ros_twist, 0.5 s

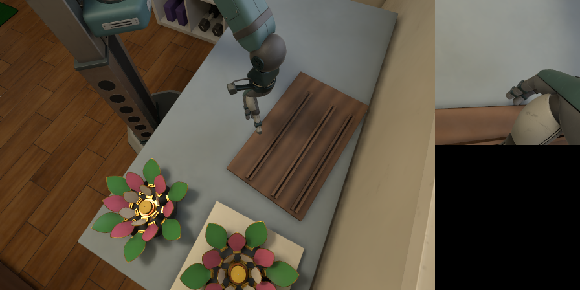R 400 -473 124, 1 -61 -79, 0 79 -61, 95, tips 15 -8 124, 21 101 125, 4 102 125. Base. Camera 256 -769 710, 4 39 -92, 98 -19 -4

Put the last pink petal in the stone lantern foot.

twist: {linear: {x: -0.111, y: 0.192, z: 0.132}, angular: {x: 0.01, y: -0.01, z: -1.13}}
gripper: {position: 0.095}
thumb: {thumb_x: 0.000, thumb_y: 0.000, thumb_z: 0.000}
index: {index_x: 0.000, index_y: 0.000, index_z: 0.000}
middle: {middle_x: 0.000, middle_y: 0.000, middle_z: 0.000}
cmd_vel: {linear: {x: 0.000, y: 0.000}, angular: {z: 0.000}}
